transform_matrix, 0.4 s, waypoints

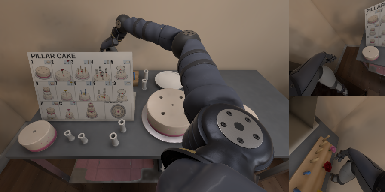R 685 -463 130, 9 -17 -98, 86 51 -1, 49, tips 16 17 124, 24 81 126, 6 81 125, -10 40 65, -21 39 59. L 482 204 306, 0 0 -100, -100 0 0, 96, tips 15 12 123, 21 -106 124, 4 -106 125, -13 -107 122, -28 -104 102. Base. Head -50 45. Camera 103 -62 512, 45 -54 -71, -77 -64 0
right matrix: -0.502 0.860 0.093 0.685 0.842 0.511 -0.173 -0.463 -0.196 -0.008 -0.981 0.130; gripper: 0.049; thumb: 0.016 0.017 0.124; index: 0.024 0.081 0.126; middle: 0.006 0.081 0.125; ring: -0.010 0.040 0.065; little: -0.021 0.039 0.059
left matrix: 0.001 -1.000 0.000 0.482 -1.000 -0.001 0.000 0.204 0.000 0.000 -1.000 0.306; gripper: 0.096; thumb: 0.015 0.012 0.123; index: 0.021 -0.106 0.124; middle: 0.004 -0.106 0.125; ring: -0.013 -0.107 0.122; little: -0.028 -0.104 0.102
base: 0.000 0.000 0.000
head: -0.872 0.787

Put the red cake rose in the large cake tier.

right matrix: -0.543 0.831 0.122 0.695 0.809 0.557 -0.187 -0.462 -0.224 -0.003 -0.975 0.105; gripper: 0.060; thumb: 0.015 0.009 0.125; index: 0.023 0.084 0.126; middle: 0.007 0.085 0.125; little: -0.021 0.039 0.060
left matrix: 0.001 -1.000 -0.004 0.482 -1.000 -0.001 0.000 0.204 0.000 0.004 -1.000 0.306
head: -0.871 0.786
